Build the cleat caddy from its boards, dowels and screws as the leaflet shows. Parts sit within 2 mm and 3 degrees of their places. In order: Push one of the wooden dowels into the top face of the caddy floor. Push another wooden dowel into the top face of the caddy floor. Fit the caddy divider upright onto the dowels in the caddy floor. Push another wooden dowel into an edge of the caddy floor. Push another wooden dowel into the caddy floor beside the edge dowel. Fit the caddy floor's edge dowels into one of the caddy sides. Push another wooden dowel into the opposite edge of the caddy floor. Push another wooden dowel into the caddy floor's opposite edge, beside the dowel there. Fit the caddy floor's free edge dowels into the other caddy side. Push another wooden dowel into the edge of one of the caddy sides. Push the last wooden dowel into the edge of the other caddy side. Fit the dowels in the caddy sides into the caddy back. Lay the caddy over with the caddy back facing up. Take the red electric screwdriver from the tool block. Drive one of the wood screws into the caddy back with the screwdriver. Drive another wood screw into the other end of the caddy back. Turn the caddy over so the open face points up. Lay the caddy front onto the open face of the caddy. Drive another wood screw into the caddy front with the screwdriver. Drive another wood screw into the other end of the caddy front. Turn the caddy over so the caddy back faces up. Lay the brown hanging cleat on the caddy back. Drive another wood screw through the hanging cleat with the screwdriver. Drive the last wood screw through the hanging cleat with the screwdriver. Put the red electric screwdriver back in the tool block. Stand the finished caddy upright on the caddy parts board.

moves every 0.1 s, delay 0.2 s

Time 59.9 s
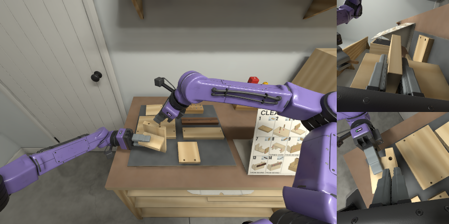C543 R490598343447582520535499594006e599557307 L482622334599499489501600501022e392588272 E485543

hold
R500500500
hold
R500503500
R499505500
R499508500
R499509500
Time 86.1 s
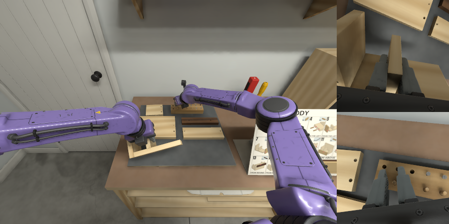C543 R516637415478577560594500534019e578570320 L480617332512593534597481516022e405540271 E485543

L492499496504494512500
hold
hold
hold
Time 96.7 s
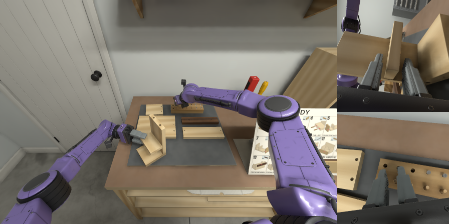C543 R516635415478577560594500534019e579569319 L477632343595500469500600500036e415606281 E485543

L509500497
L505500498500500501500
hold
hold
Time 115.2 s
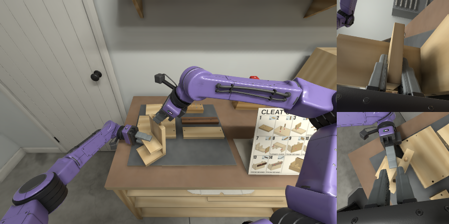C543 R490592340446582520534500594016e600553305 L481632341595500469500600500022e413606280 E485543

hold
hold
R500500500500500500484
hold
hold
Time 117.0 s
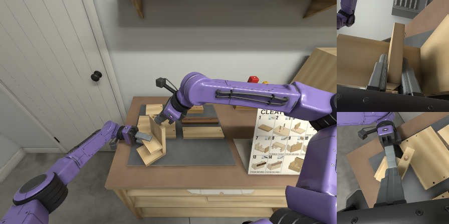C543 R490596340444580521534498594000e601555305 L481632342595500469500600500022e413606281 E485543

R500505501498500498519
R500492502497502498500
R504481511493510501500
R508467521489520506500 L500497500
R514476530483533510500 L500485500
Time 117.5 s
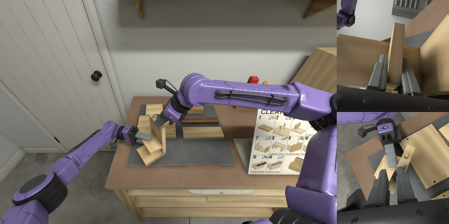C543 R490595340446582520536501593019e600553304 L482631341595500468500600500022e413606280 E485543

R517491538478542513500e506499496 L500472501499499500500e487493497
R520505544475548515500e506503497 L497461508494498499500
R521514547474550517500e506506498 L495460516487496498500
R522520548474551517500e504505499 L493465527474492496500
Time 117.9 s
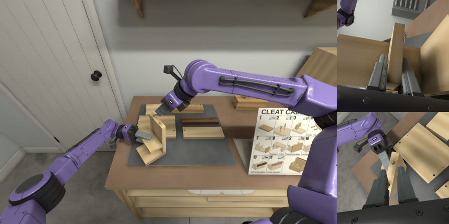C543 R494590349445580524564521574019e602552303 L482627341595501469499600500022e410604279 E485543

R523524549474551518500e501505501 L494473534462489494500
R524526550474552518500e499504503 L495480538453487493500
R524528551474552518500 L497484540449487491500
R524530550475552518500 L497486541448488490500
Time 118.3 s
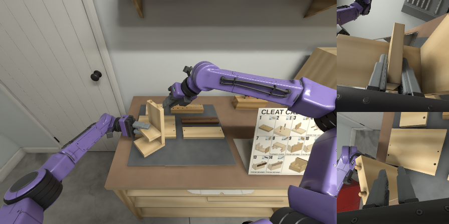C543 R501596365446577532584550521019e602554303 L480616350597490479503596471022e412602281 E485543

R523531548476551518500 L498486542447490489500
R523530546476551519500 L498487544447491489500
R522528544477550519500 L499487545447492488500
R520525539479547517500e484499510 L499487545447491486500
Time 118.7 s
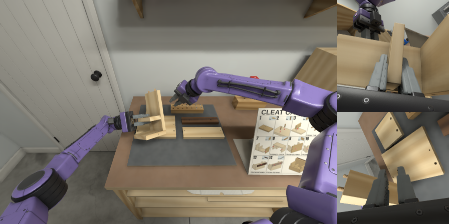C543 R509606381451577540566563460019e600554305 L479612363597475502518563425022e415603282 E485543

R517521534482542515500e484499510 L499488545447492485500
R515517528486534512500 L499489544448492483500
R512513522490525509500 L499490544449492482500
R508509514494515505500 L500490544449491481500
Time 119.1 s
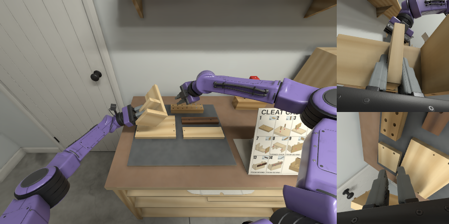C543 R515613393458578545523558422019e595554308 L479608377592470527531508405022e416601283 E485543

L501491543450490479500
L501491542451490478500
L501493539452489476500
R500499500 L501493537454488475500
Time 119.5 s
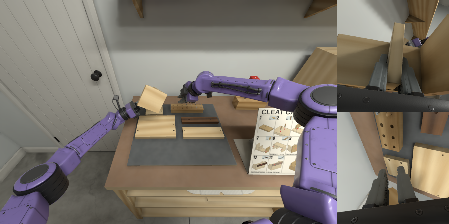C543 R518617398461579547506553415019e593554310 L479605393580476555534444425022e416598284 E485543

L502494534455487473500
L504495532456486471500
L506496529459485471500
L509504524468487477500
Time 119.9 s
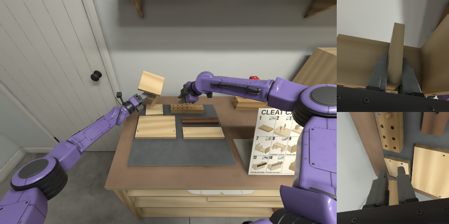C543 R518616398461579547506553415019e592554310 L479604405566488574520407468022e418592286 E485543

L510513518479491484500
L508522511489495491500
L504525505
L502520501
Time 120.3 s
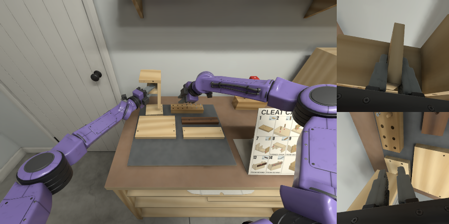C543 R518616398461579547506553415019e592554310 L482606412556499583502400497022e425590288 E485543

hold
hold
hold
hold
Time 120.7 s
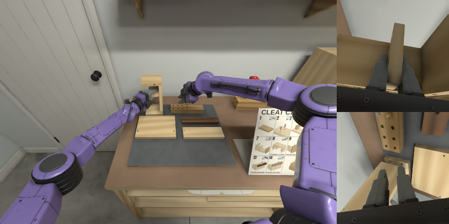C543 R518616398461579547506553415019e592554310 L482612413555500584500400500022e428593288 E485543

hold
hold
L500498499
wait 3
L500500499
L500503499500499500500
L500506498
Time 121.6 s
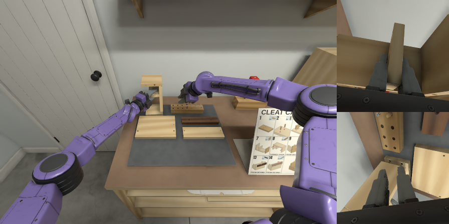C543 R518616398461579547506553415019e592554310 L483612412555500584500400500022e428593288 E485543

L500507498
L500509499
L500509499501500499500
L500507499
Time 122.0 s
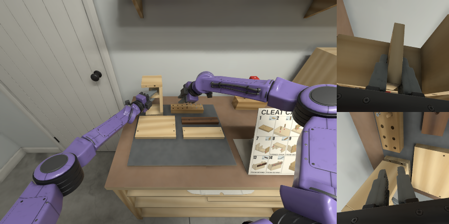C543 R518616398461579547506553415019e592554310 L482614412554501584501400500022e428594288 E485543

hold
hold
L501505501
hold
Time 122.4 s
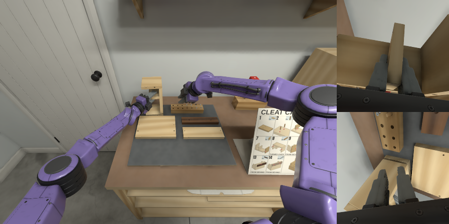C543 R518616398461579547506553415019e592554310 L482615413554498584499400499022e429595289 E485543

hold
hold
L501508500
L501512500
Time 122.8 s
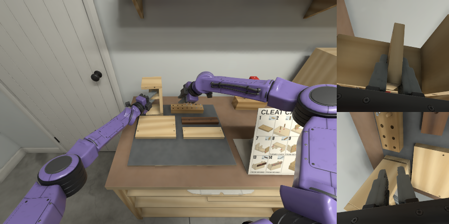C543 R518616398461579547506553415019e592554310 L482615413554499584499400499022e430595289 E485543

L501515500
R500501501 L501517501
L502518501
L501519501
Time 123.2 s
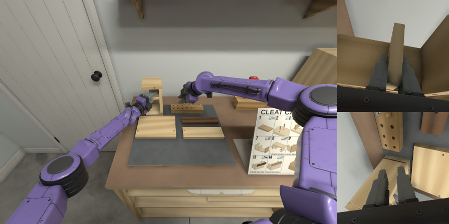C543 R518616399461579547506553416019e592554311 L482616413554498584499400498022e431596289 E485543

L501519501
L501520501
L501520501
L501521501
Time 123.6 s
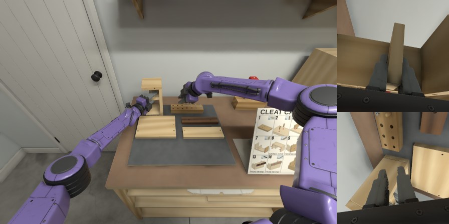C543 R518616399461579547506553416019e592554312 L482617414554498584499400498022e433596290 E485543

hold
hold
hold
hold
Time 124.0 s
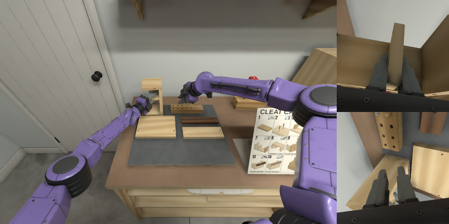C543 R518616399461579547506553416019e592554312 L482617414554498584499400498022e433596290 E485543

hold
R500504505
R500505507
R500506509
hold
R500505507
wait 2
